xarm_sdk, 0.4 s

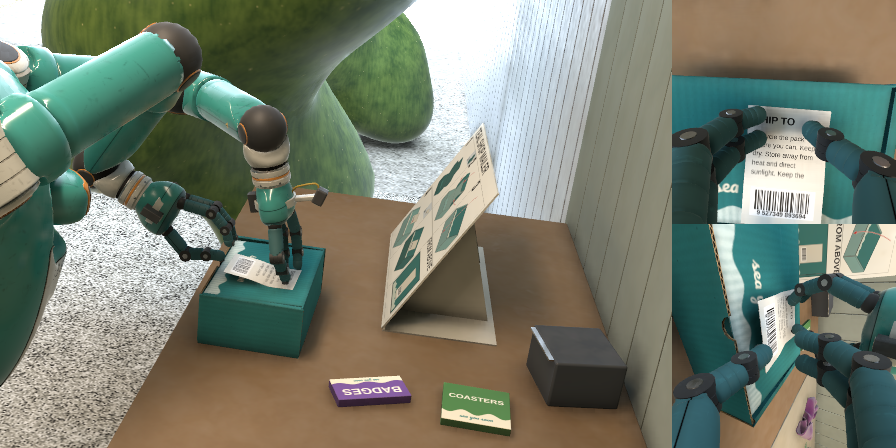R 404 70 127, 81 -39 -44, 39 -19 90, 18, tips 0 -18 145, 12 17 146, -12 17 146. L 504 28 104, 23 -6 -97, -43 -90 -5, 30, tips 0 24 145, 12 -23 147, -12 -22 147. Base. Camera 106 -1268 728, 32 87 -37, 95 -30 10
right.set_servo_cartesian([404.3, 70.5, 127.4, 115.8, 0.0, 64.1])
right.set_gripper_position(124)
right.move_thumb(0.0, -18.5, 145.4)
right.move_index(11.5, 17.0, 146.5)
right.move_middle(-11.5, 17.0, 146.4)
left.set_servo_cartesian([504.2, 28.1, 103.7, -177.0, -13.6, -26.1])
left.set_gripper_position(200)
left.move_thumb(0.0, 24.1, 145.4)
left.move_index(11.5, -22.9, 146.7)
left.move_middle(-11.5, -22.5, 146.7)
base.move(0.0, 0.0, 0.0)

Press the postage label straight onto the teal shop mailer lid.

right.set_servo_cartesian([366.4, 8.4, 159.2, 127.9, 8.5, 53.9])
right.set_gripper_position(265)
right.move_thumb(0.0, -28.9, 145.4)
right.move_index(11.5, 28.3, 146.5)
right.move_middle(-11.5, 28.3, 146.4)
left.set_servo_cartesian([500.2, 29.6, 96.7, -176.9, -13.3, -26.1])
left.set_gripper_position(233)
left.move_thumb(0.0, 27.6, 147.2)
left.move_index(11.5, -22.5, 146.3)
left.move_middle(-11.5, -23.5, 147.7)
base.move(0.0, 0.1, 0.0)
